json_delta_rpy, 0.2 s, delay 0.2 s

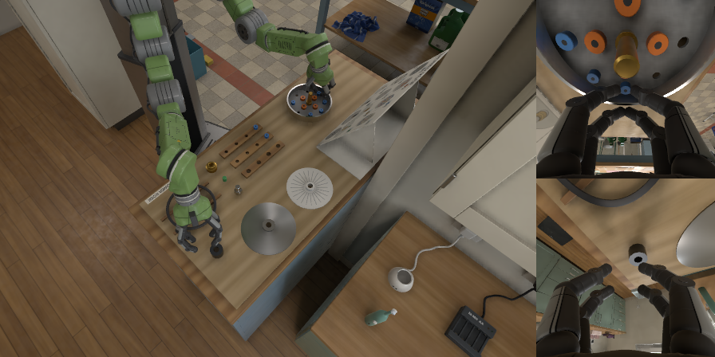R 457 -626 979, 28 -31 -91, 74 67 0, 36, tips 18 -26 146, 18 26 147, -18 26 147, -18 -26 147. L 556 100 923, 11 33 -94, -94 34 0, 11, tips 18 13 147, 18 -14 146, -18 -7 146, -18 6 146. Base. Camera 721 -825 1835, -18 46 -87, 92 40 2

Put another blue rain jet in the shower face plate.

{"left": {"grip": 0.11, "thumb": {"thumb_x": 0.0, "thumb_y": 2.0, "thumb_z": 0.1}, "index": {"index_x": 0.0, "index_y": -3.2, "index_z": 0.2}, "middle": {"middle_x": 0.0, "middle_y": -2.0, "middle_z": 0.0}, "ring": {"ring_x": 0.0, "ring_y": 2.1, "ring_z": 0.1}}}
